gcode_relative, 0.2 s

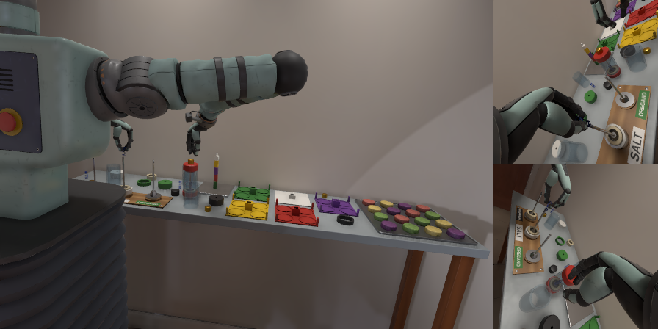R 369 -256 1046, 0 0 -100, 77 64 0, 16, tips 13 25 104, 20 54 105, 5 54 105. L 377 0 1032, 0 1 -100, -86 50 0, 4, tips 13 -30 105, 20 -47 105, 5 -48 105. Base. Camera -522 -515 1244, 97 9 -24, 11 -99 8

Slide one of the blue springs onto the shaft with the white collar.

T2 G91 G1 X-0.7 Y-0.4 Z-7.3 A0.0 B0.0 C0.0 S0.0
